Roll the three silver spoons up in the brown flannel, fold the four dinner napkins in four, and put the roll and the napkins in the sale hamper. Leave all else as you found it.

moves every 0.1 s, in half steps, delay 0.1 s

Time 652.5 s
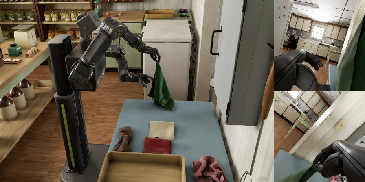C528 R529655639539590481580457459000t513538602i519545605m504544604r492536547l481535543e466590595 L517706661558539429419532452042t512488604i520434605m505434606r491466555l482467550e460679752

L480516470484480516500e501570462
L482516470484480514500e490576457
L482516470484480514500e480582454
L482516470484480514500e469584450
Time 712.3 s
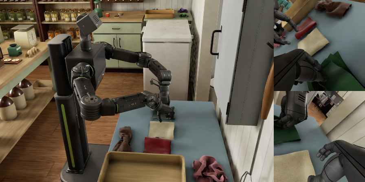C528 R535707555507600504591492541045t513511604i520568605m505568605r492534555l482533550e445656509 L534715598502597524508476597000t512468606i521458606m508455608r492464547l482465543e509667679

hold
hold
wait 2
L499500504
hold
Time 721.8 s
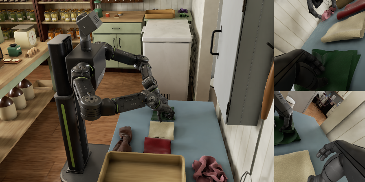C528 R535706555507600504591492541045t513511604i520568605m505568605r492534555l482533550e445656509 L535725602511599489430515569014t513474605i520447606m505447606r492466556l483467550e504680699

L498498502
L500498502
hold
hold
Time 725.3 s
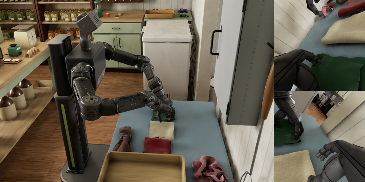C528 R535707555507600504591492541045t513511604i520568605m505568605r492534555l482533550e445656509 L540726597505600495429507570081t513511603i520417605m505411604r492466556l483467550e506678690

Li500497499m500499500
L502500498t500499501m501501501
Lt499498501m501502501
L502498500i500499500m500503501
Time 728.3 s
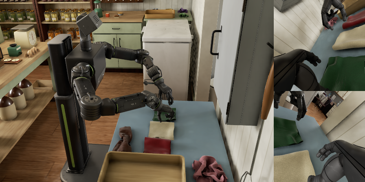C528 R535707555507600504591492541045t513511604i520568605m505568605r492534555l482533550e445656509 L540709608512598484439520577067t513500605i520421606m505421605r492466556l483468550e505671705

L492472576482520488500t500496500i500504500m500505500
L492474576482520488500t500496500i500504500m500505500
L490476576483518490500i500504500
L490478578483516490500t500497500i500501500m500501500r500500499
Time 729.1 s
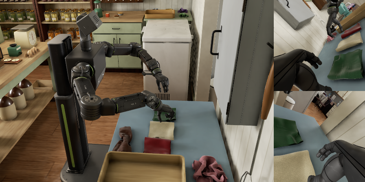C528 R535706556507600504591492542045t513511604i520568605m505568605r492534555l482533550e445656509 L538702631518591464458541581054t513494605i520426606m505428605r492466555l483468550e492667733

L489484602481514492500t500496500i500504500m500503500
L491484600481512492500t500499500i500501500m500501500l500500501
L492484594483512492500t500494500i500502500m500503500r500500499l500500499
L491486586485512494500t500498500i500503500m500503500r500500501l500501500
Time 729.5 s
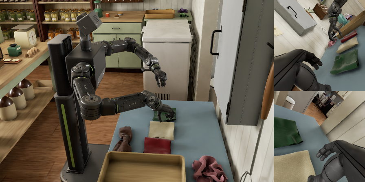C528 R535706556507600504591492542045t513511604i520568605m505568605r492534555l482533550e445656509 L536700646518587454466550580047t513490605i520430606m505431605r492466555l482467550e482661745

L491490572487512494500i500501500m500502500
L491492558489510495500r500500501l500500501
L493494539t500499500i500501500m500501500
L495496523496504499500t500494499i500503499m500503499r500500499l500499499
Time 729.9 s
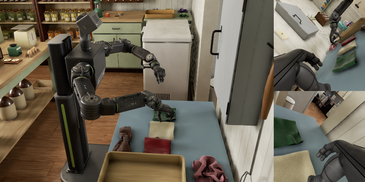C528 R535706556507600504591492541045t513511604i520568605m505568605r492534555l482533550e445656509 L535698656518583447472556578043t513488605i520432606m505433605r492466556l482467550e472665751

L497496510498502498500t501489498i500506499m500505499r500500497l501500498
Lt500501500i500502500m501500500r499500500l501500500
Lm500498501r500500501l500500501
hold
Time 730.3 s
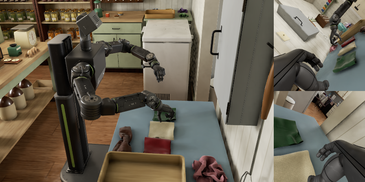C528 R535706556507600504591492541045t513511604i520568605m505568605r492534555l482533550e445656509 L535698658518582446473557578034t513482604i520436605m506436605r492467554l483467549e470666752

L498500500
R499500510500498500500
R499502524500492500500
R501504542498488502500
R503506556498484502500
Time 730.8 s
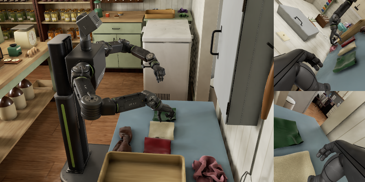C528 R535707557507600504590492542045t513511604i520568605m505568605r492534555l482533550e446656509 L535698658518582446473557578040t513487605i520435605m505434606r492466556l482467550e470666752

R505510566496480503500
R504512574498478502500
R504514578497476504500
R504516580499474504500
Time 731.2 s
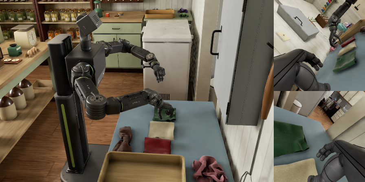C528 R536708566506600503586494551045t513511604i520568605m505568605r492534555l482533550e451657511 L535698658518582446473557578040t513487605i520435605m505434606r492466556l482467550e470666752

R504516580497474504500
R504516576499476504500t500499500m500501500
R503516570498478502500
R502518562498480502500e544508531
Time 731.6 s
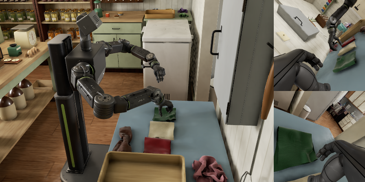C528 R536711578503600502578497562045t513511604i520568605m505568605r492534555l482533550e459659516 L535698658518582446473557578040t513487605i520435605m505434606r492466556l482467550e470666752

R503520554498482502500e540508529
R502522546498484502500e534508526
R501524540498486500500e529512524
R501526536498488500500e527510523
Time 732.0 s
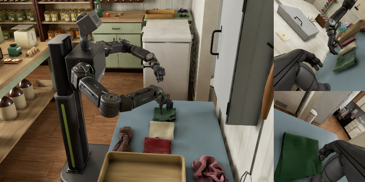C528 R537714587501600501572499570046t513510604i520568605m505569605r492534555l482533550e465660520 L535698659518582446473557578040t513487605i520435605m505434606r492466556l482467550e470666752

R500528532498488500500
R500530530498490502500
R500530528498490502500
R499528524498492500500
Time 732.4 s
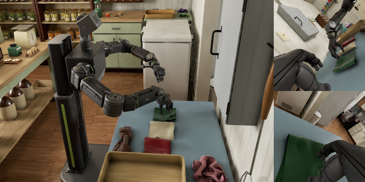C528 R537718592500600500567500574046t513510604i520568605m505569605r492534555l482533550e469662523 L535698659518582446473557578040t513487605i520435605m505434606r492466556l482467550e470666752

R499524520500492500500
R500520512
R499514508500496500500
hold
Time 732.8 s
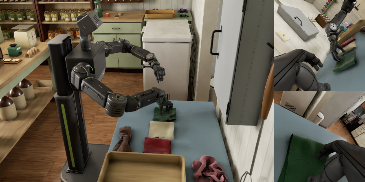C528 R538722595500600500564501577046t513510604i520568605m505569605r492534555l482533550e471664526 L535698659518582446473557578040t513487605i520435605m505434606r492466556l482467550e470666752

hold
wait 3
R498502500
R498506500
R498510500
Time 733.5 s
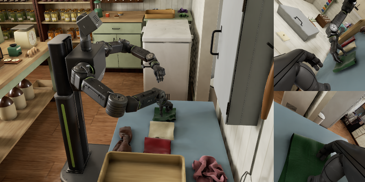C528 R538723596500600499563501577046t513510604i520568605m505569605r492534555l482533550e472665526 L535698659518582446473557578040t513487605i520435605m505434606r492466556l482467550e470666752

R498512498
R498512498
R498512498
R498512500
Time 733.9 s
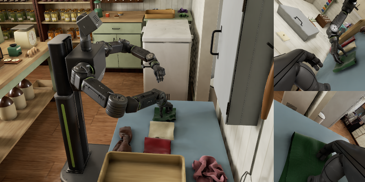C528 R538725596500600499563501577046t513510604i520568605m505569605r492534555l482533550e472666526 L535698659518582446473557578040t513487605i520435605m505434606r492466556l482467550e470666752

R498512500
hold
R498498498i500501500
hold
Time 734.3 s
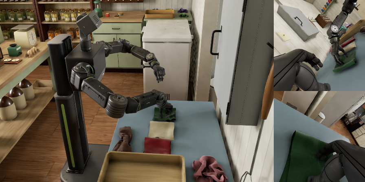C528 R538726596500600499563501577046t513510604i520568605m505569605r492534555l482533550e472666527 L535698659518582446474557578040t513487605i520435605m505434606r492466556l482467550e470666752

Rt500500501m501500501
hold
hold
R498500500t499500500
hold
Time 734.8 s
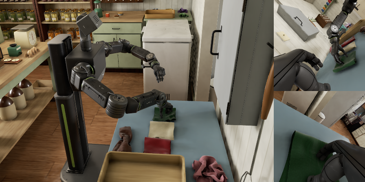C528 R538726596500600499563501577046t513510605i520569605m506569606r492534555l482533550e472666527 L535698659518582446473557578040t513487605i520435605m505434606r492466556l482467550e470666752

hold
R494500501
R490500501m500500499
R484500500
R478500501
R474500501t501500500
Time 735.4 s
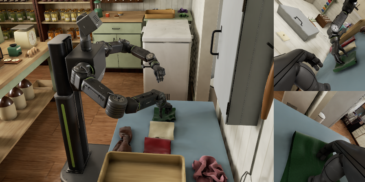C528 R537726596500600499563501577046t512510605i520569605m506568605r492534555l482533550e472666526 L535698659518582446473557578040t513487605i520435605m505434606r492466556l482467550e470666752

R470502504
R468502504
R468500504
R466500502t502499500
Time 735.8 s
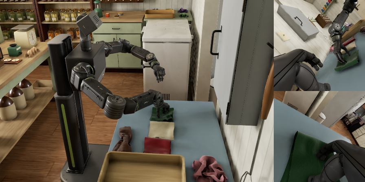C528 R532726597500600499563501577045t512511605i520569605m506568605r492534555l482533550e470666525 L535698659518582446473557578040t513487605i520435605m505434606r492466556l482467550e470666752

R466500502
R462500503
R460500501
R458502501
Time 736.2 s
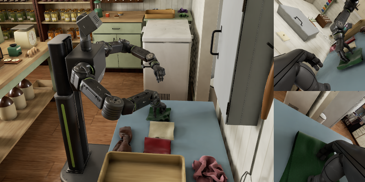C528 R527726597500600499563501577045t513510604i520569605m506568605r492534555l482533550e467666523 L535698659518582446473557578040t513487605i520435605m505434606r492466556l482467550e470666752

R458502501t501499500
R456500500
R454500500
R454500500t501498500
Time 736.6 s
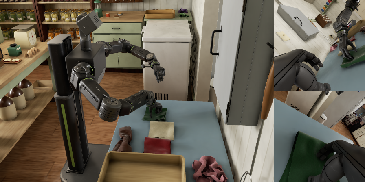C528 R521726597500600499563501577045t513510604i520569605m506568605r492534555l482533550e464667520 L535698659518582446473557578040t513487605i520435605m505434606r492466556l482467550e470666752

R453500498
R453500498
R455500498e480494486
R457500498
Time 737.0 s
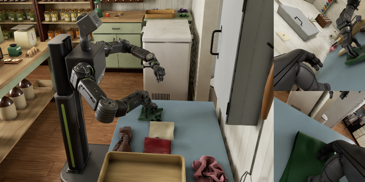C528 R514726597500600499563501577046t513510604i520569605m506568605r492534555l482533550e461667518 L535698659518582446473557578040t513487605i520435605m505434606r492466556l482467550e470666752

R459500495
R461502493
R461500493
R461500491t501500500
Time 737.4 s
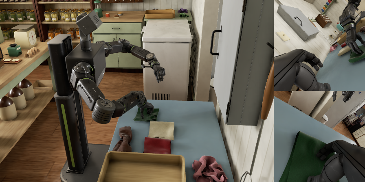C528 R508726596500600499563501577046t513509604i520569605m506568605r492534555l482533550e457666516 L535698659518582446473557578040t513487605i520435605m505434606r492466556l482467550e470666752

R460500489
R460502485
R457500483
R457500481
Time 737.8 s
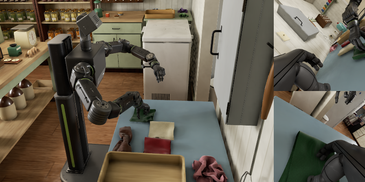C528 R503726595500600499563501577046t513510604i520569605m506568605r492534555l482533550e453666514 L535698659518582446473557578040t513487605i520435605m505434606r492466556l482467550e470666752

R459500479
R461500479
R463500479t500499500
R463500481t500499501
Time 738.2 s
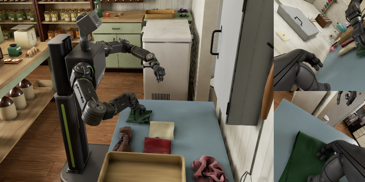C528 R497726592500600499563501577046t513510604i520569605m506568605r492534555l482533550e447665511 L535698659518582446473557578040t513487605i520435605m505434606r492466556l482467550e470666752

R467500482t499499501
R469502482
R474502483
R478502485
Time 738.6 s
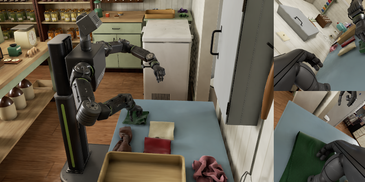C528 R492726589500600499563501577045t512511605i520569605m506568605r492534555l482533550e442664509 L535698659518582446473557578040t513487605i520435605m505434606r492466556l482467550e470666752

R482502488
hold
hold
Rt501498499
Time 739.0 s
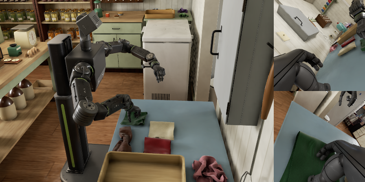C528 R490726587500600499563501577045t512511605i520569605m506568605r492534555l482533550e438663508 L535698659518582446473557578040t513487605i520435605m505434606r492466556l482467550e470666752

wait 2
Rt501498500
R498500498
R498492498500502500500
R500482498500504500500
R500470498500506500500
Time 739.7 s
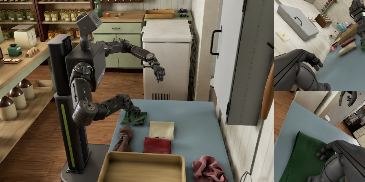C528 R489726587500600499563501577046t513510604i520569605m506568605r492534555l482533550e438663507 L535698659518582446473557578040t513487605i520435605m505434606r492466556l482467550e470666752

R502462498502508500500t500501500
R502458498502510500500
R503456496502510500500
R507458491502512500500i500499500
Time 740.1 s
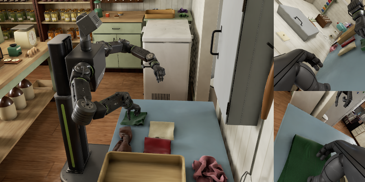C528 R490721587500600500566500575047t513509604i520569605m506568605r492534555l482533550e436661507 L535698658518582446473557578040t513487605i520435605m505434606r492466556l482467550e470666752

R512460484502514498500t500501500
R519462473504518497500t500506500i500497500m500498500r500500499l500500499
R526464464503520496500t500502500i500499500m500499500r499500500l501500500
R534464451503522496500t500505500i500498500m500498500r500500499l500500499
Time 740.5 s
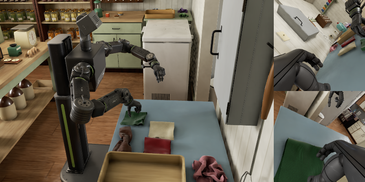C528 R491715585500600501571499570044t513511604i520568605m506568605r492534555l482533550e434659506 L535698658518582446473557578040t513487605i520435605m505434606r492466556l482467550e470666752

R541464442503524494500t500499500i501500500m500500501r500500501l501500500
R547464431505526493500i501500500l500499500
R551466427505528491500i500500501m500499500l500500501
R554468420505530491500i499500500m500499500
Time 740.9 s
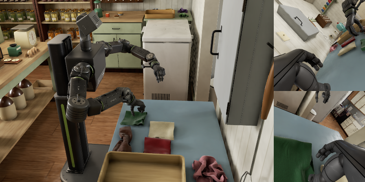C528 R497710577503600503579496561041t513513604i520567605m506567605r492534555l482533550e429656505 L535698658518582446473557578040t513487605i520435605m505434606r492466556l482467550e470666752

R556470418505532491500i499499500
R558474416505532491500
R558478418505532491500t500501500m500499500
R556484420503530492500
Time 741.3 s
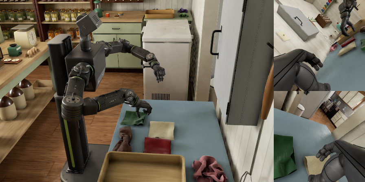C528 R506705565508600505588491547041t513512604i520566605m506566605r492534556l482533551e425654505 L535698658518582446473557578040t513487605i520435605m505434606r492466556l482467550e470666752

R555488424501530492500
R553492427501528492500i500499500
R553496428501530492500i501500500
R553498428501530492500t500505500i500498500m500497500r500500499l500500499
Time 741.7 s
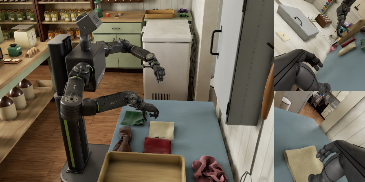C528 R515703553512599505594487533040t513513604i519566605m506566605r492534556l482533551e424653505 L535698658518582446473557578040t513487605i520435605m505434606r492466556l482467550e470666752

R555500426501532492500t500501500m500499500
R559502424499534490500t500504500i500497500m500498500
R560502422499534490500t499499500i500499500m499500500
R560502422499534490500
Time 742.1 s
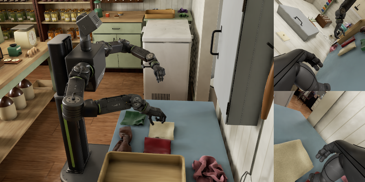C528 R524703542517599504597483517036t513515604i520564605m506564605r492534555l482533550e426654505 L535698658518582446473557578040t513487605i520435605m505434606r492466556l482467550e470666752

R562502421499534490500t500499500e535504504
R560502422499536490500
R561502423499536490500t500501500i500499500m501499500
R559502426499534490500
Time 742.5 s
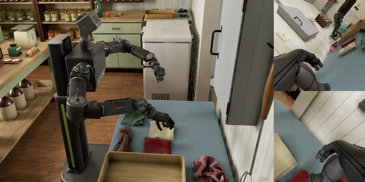C528 R534704530522598500598478500036t513515604i520563605m505564605r492534555l482533550e431655505 L535698658518582446473557578040t513487605i520435605m505434606r492466556l482467550e470666752

R557504430499532490500
R554504434499530490500
R549504439499528490500
R543502446499524492500t500501500m500499500
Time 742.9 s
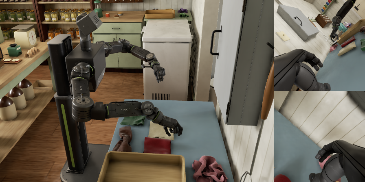C528 R543705518526597496595474483034t513516604i520563605m506563605r492534555l482533550e437657506 L535698658518582446473557578040t513487605i520435605m505434606r492466556l482467550e470666752

R538502453497522492500t500501500
R531502462497518494500t500505499i500497499m500497499
R524502471497514496500t500501500i500499500m500499500
hold
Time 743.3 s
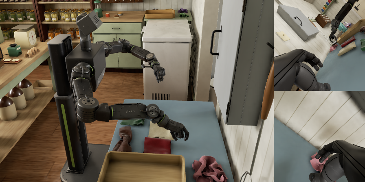C528 R550705510529595492591470472032t513517604i520562605m506562605r492534555l482533550e442658508 L535698658518582446473557578040t513487605i520435605m505434606r492466556l482467550e470666752

hold
Rm500501500
R500498498500502498500
hold
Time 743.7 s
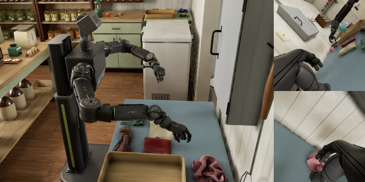C528 R551706508529595490590470469031t513517604i520562605m506561605r492534555l482533550e444659509 L535698658518582446473557578040t513487605i520435605m505434606r492466556l482467550e470666752

R498498500
hold
hold
R500500498500504502500
R503504494503510504500
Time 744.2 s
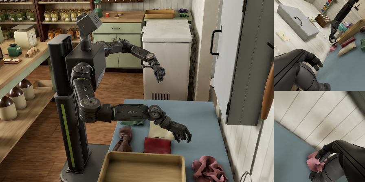C528 R552706508529595490590469468032t513517604i520562605m506562605r492534555l482533550e444659509 L535698658518582446473557578040t513487605i520435605m505434606r492466556l482467550e470666752

R507506489505518507500
R510508485505524509500
R512510480505530509500
R511512478506532511500
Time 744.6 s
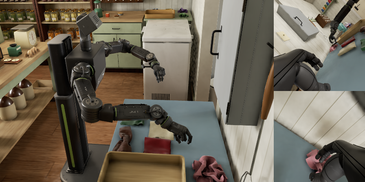C528 R552707506526596490588472461032t513517604i520562605m506562605r492534555l482533550e446660509 L535698658518582446473557578040t513487605i520435605m505434606r492466556l482467550e470666752

R513514476508536511500
R513514476508536513500
R515514476508538513500e550498526
R513514478508536511500e556498527
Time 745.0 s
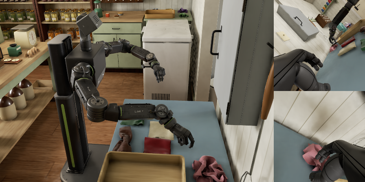C528 R554709503518598490581479445032t513517604i520562605m506562605r492534555l482533550e452661512 L535698658518582446473557578040t513487605i520435605m505434606r492466556l482467550e470666752

R513512478508534511500e548498528
R512510480505530509500
R508508483505524507500
R506506487503520506500
